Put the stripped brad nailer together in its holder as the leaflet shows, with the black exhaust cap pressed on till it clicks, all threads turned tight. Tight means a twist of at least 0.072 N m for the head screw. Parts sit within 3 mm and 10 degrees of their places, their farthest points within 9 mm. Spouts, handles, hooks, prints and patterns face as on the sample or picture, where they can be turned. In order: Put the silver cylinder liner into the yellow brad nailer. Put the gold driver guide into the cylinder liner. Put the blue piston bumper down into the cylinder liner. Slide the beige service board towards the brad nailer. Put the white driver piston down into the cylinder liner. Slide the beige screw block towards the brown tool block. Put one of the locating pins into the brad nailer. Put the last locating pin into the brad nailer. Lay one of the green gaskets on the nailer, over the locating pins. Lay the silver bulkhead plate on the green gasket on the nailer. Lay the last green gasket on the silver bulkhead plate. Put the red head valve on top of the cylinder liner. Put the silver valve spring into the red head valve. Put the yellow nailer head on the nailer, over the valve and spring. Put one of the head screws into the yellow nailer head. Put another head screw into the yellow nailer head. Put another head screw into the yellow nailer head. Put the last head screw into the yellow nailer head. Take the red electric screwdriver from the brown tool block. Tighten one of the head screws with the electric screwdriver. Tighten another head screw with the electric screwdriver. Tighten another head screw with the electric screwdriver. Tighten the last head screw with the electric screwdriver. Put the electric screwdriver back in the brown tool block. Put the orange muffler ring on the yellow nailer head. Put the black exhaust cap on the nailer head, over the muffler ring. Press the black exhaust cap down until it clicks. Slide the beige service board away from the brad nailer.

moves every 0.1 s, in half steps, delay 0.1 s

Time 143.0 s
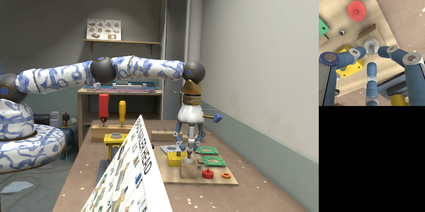C510 R526574457500600500412500453024t500480647i517510647m483510647e450513486

hold
R500506500
R500500498
hold
hold
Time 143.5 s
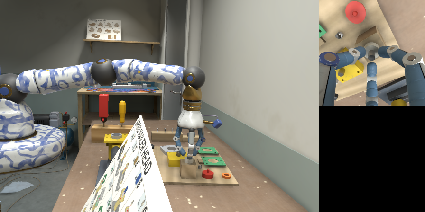C510 R526578457500600500412500453024t500480647i517510647m483510647e450515486

hold
R500502500t500505500i495497500m505497500
hold
R500502500t500505500
Rt500505500i495497500m505497500
Rt500505500i495497500m505497500
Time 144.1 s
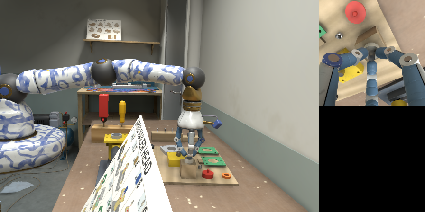C510 R526578457500600500412500453014t500485647i513507647m487507647e450515486

Rt500505500i495497500m505497500
Rt500502499i497498498m503498498
R500498500t500506497i492495495m508496495
R500488500t500510494i487492491m513493491
R500474500t500511494i485492491m514492491
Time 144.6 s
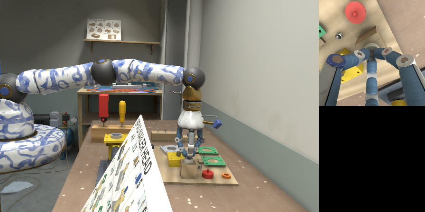C510 R526578457500600500412500453009t500488647i510506647m489506647e450515486

R500458498i486492491
R500450500
R500452500
R500458500
R498464500
